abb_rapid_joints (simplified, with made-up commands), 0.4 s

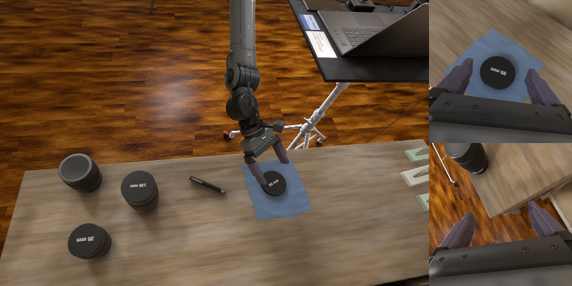R joints 57 39 -73 74 -60 7 -132, 544 -150 974, 4 57 -82, 93 -32 -17, 94. L joints 21 56 -53 70 7 -34 -92, 569 587 906, 68 44 -59, 55 -84 1, 93. Torso joints 586. Camera 813 312 1515, -49 16 -86, 14 98 10
T_ROB_R: MoveAbsJ [57.1,38.5,-73.1,73.7,-59.5,7.1,-131.9], v10, fine, tool0;
T_ROB_R: g_MoveTo 94.0;
T_ROB_L: MoveAbsJ [20.5,55.9,-53.3,69.8,7.1,-33.6,-91.8], v10, fine, tool0;
T_ROB_L: g_MoveTo 93.4;
Set_torso [585.6];

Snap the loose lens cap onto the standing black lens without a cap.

T_ROB_R: MoveAbsJ [57.1,38.5,-73.1,73.6,-59.6,7.1,-132.0], v10, fine, tool0;
T_ROB_L: MoveAbsJ [22.6,52.7,-54.1,63.8,7.4,-31.1,-93.2], v60, fine, tool0;
T_ROB_L: g_MoveTo 94.0;
